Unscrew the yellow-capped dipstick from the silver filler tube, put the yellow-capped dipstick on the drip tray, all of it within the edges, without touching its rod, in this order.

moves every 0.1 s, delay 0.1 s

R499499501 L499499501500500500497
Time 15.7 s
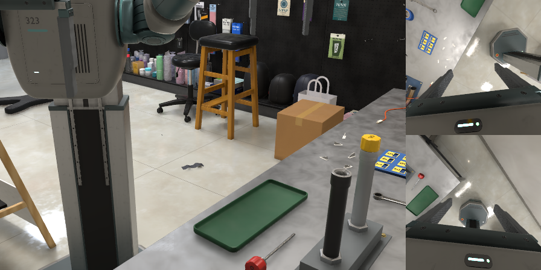C522 R429549408500600500400500498128e351494440 L547546539500600500400500498128e515483462

L500499495500506500500
L502499486500515500494
L505499470500531500500
L508499453500548500493
L511499440500562500500
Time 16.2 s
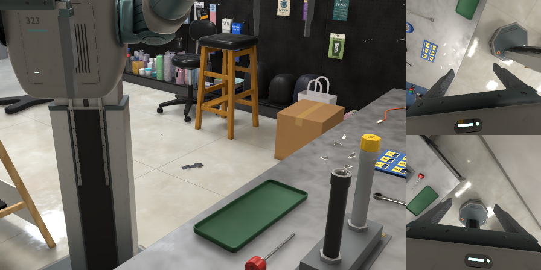C522 R429549408500600500400500498128e351494440 L548546534499600500402499518112e511482460

L513499433500569499493
L514499430499572499500
L514499429499573500493e448482496
L514499428499573500500
L514499428499574500494
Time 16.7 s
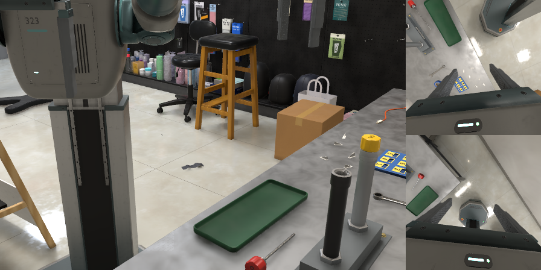C522 R429549408500600500400500498128e351494440 L554547507499600501458498591098e490477455

L514498427498574500500
L514499427498574500493
L514499427498573500500
L514499427498573499493
L514498428498573499500e500486511
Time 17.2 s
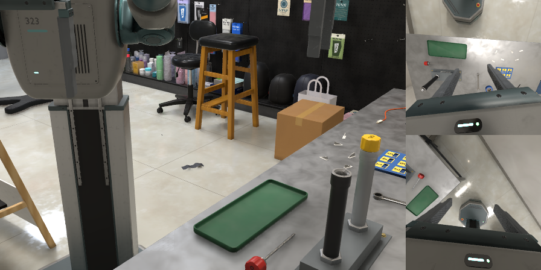C522 R429549408500600500400500498128e351494440 L560547478499600502555499584078e479471457

L514498428498574500493
L514498428498574500500
L514499428498574500493
L515501428498574500500
L515505428498574500500
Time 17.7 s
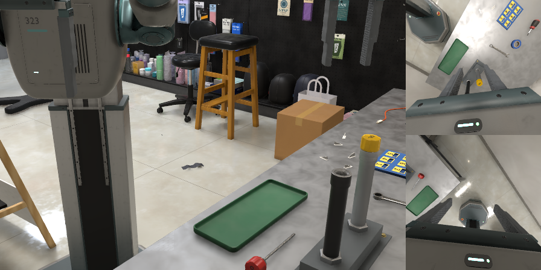C522 R429549408500600500400500498128e351494440 L565547449500600501600500497064e481466461

L514515435499573500500
L512529444499572500500
L508537459498563500500
L505538476498551500497
R498499502 L502528489498534500497
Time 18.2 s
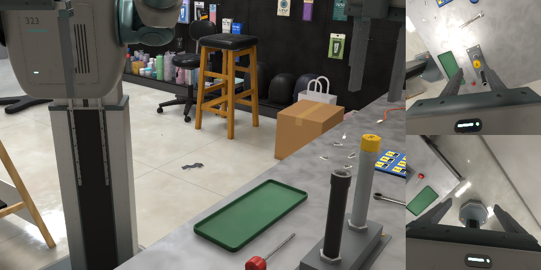C522 R429549408500600500400500498128e351494440 L570556425500600501554501416064e493471461

L500516498
hold
hold
hold
hold
L500499501500500500500
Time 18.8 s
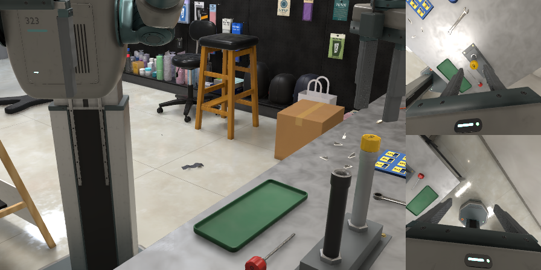C522 R429549408500600500400500498128e351494440 L570562424500600500534500406061e497472461

hold
hold
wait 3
L498498502
L497497503
hold
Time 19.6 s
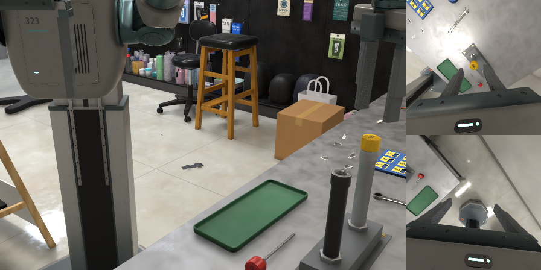C522 R429549408500600500400500498128e351494440 L571562424500600500534500406061e497472461

L498497502
hold
hold
hold
L499505500
L498513499500501500488
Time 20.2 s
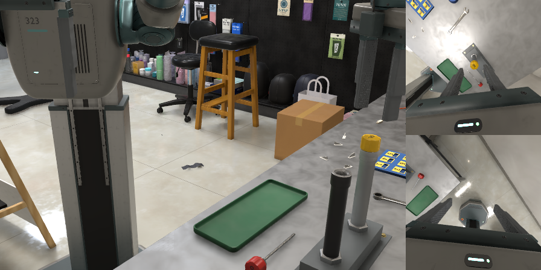C522 R429549408500600500400500498128e351494440 L570562424500600500534500406061e497472461

L498526499
L498535499500501499490
L499535499
L499529500
L499517501
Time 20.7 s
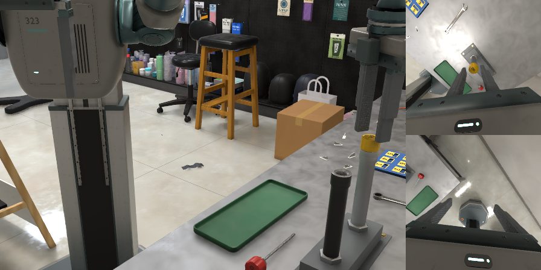C522 R429549408500600500400500498128e351494440 L570573423500600500533500406043e497475458

hold
hold
L499499501500500500460
L499498501500500500460
R499499501 L499498502500500500469
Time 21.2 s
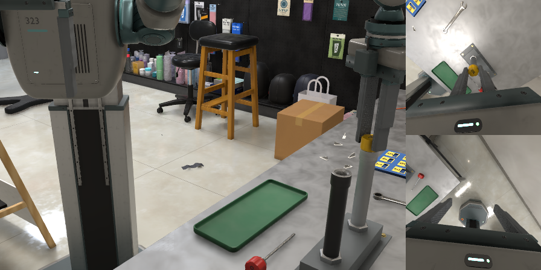C522 R429549408500600500400500498128e351494440 L570576423500600500533500406031e498477457

hold
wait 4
L499498501500487500500
L499498501500472500500
L499498501500454500500
L499498501500441500500
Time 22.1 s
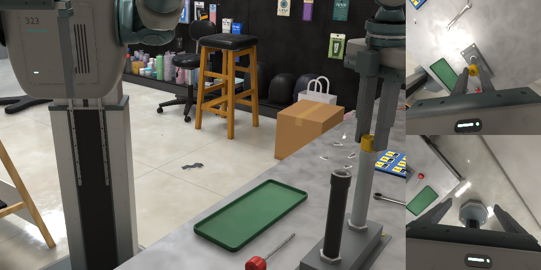C522 R429549408500600500400500498128e351494440 L570576423500600500547500412031e497478457

L499498501500433500500
L499498501500430500500
L499498502500430500500
L499498502500430500500
L499498502500429500500
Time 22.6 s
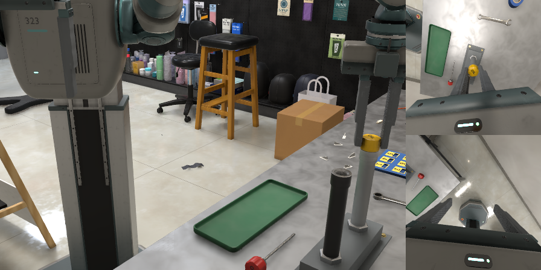C522 R429549408500600500400500498128e351494440 L570576423500600500599500483031e492485450

L499497502500429500500e494521488
L499497501500429500500
L499497501500430500500
L499497501500430500500
L499497501500429500500
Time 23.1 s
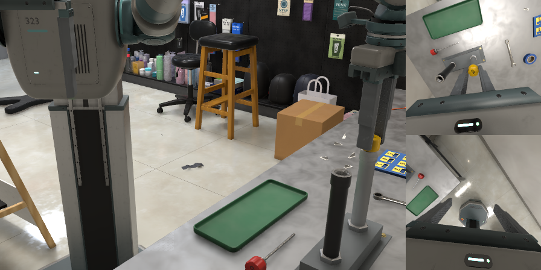C522 R429549408500600500400500498128e351494440 L570576423500600500569500572031e489493445

L499497501500429500500
L499497501500429500500
L499497502500429500500
L499497502500429500500e500516494
L499497501500429500500
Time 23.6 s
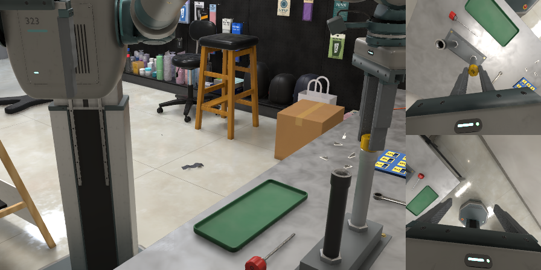C522 R429549408500600500400500498128e351494440 L570576423500600500479500598031e487501442

L499497501500429500500
L499496501500430500500
L499496501500430500500
L499496501500430500500
L499496501500429500500
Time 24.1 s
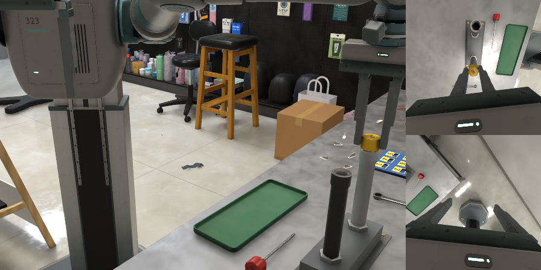C522 R429549408500600500400500498128e351494440 L570576423500600500407500538031e486506440

L499496501500429500500
L499496501500430500500
L499496502500438500500e501507499
L499496501500448500500e502504500
L499496501500466500500e502503500
